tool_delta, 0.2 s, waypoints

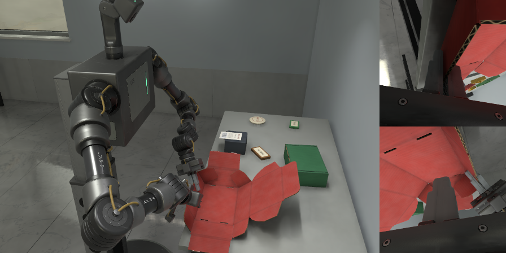R 0 809 961, 28 74 61, -91 1 41, 0. L 15 891 1140, 28 77 -58, 88 -45 -18, 3. Base. Camera 935, -1 46 89, 100 2 0

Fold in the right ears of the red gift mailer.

R510463500490505521500 L503507500519500490497 B500500500
